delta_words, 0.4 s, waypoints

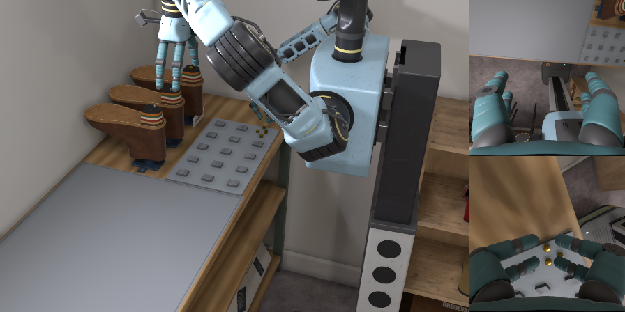R 133 1068 1905, -1 100 0, 70 0 -71, 19, tips 19 -18 109, 19 18 109, -19 18 109, -19 -18 109. L -113 603 1293, 0 100 0, 26 0 97, 112, tips 19 66 131, 19 -66 131, -19 -66 131, -19 66 131. Base. Camera 1088, 1 54 84, 100 -2 0

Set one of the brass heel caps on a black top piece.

R right 1 down 30 away 1 tipaway 0 open 1t500500500i500500500m500500500r500500500 L right 0 B500500500
